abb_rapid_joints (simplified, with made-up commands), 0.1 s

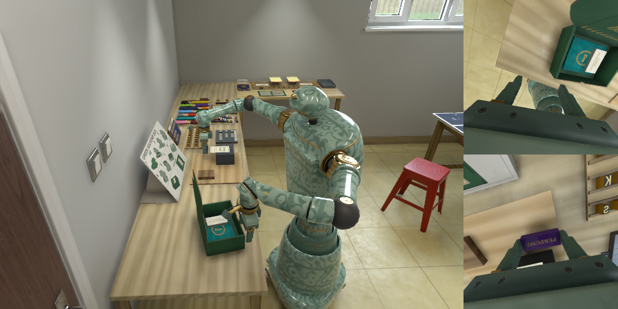R joints 106 76 -108 79 121 -93 47, 475 -554 68, -1 -1 -100, -27 -96 1, 72. L joints 116 60 -99 102 137 -103 74, 500 291 182, 0 -17 -99, -1 -99 17, 72. Torso joints 258. Base. Camera 780 1081 990, -24 -83 -50, -96 28 0
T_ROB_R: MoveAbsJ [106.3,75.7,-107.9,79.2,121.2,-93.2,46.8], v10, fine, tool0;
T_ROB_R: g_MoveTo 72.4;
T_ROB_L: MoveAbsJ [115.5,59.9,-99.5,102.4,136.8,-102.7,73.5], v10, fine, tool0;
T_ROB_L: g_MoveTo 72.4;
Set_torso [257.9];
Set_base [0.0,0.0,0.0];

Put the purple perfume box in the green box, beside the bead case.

T_ROB_R: MoveAbsJ [112.1,76.2,-105.4,82.4,125.7,-104.4,54.5], v300, fine, tool0;
T_ROB_R: g_MoveTo 66.4;
T_ROB_L: MoveAbsJ [115.5,59.9,-99.4,102.3,136.8,-102.6,73.4], v10, fine, tool0;
Set_base [0.0,0.2,0.0];
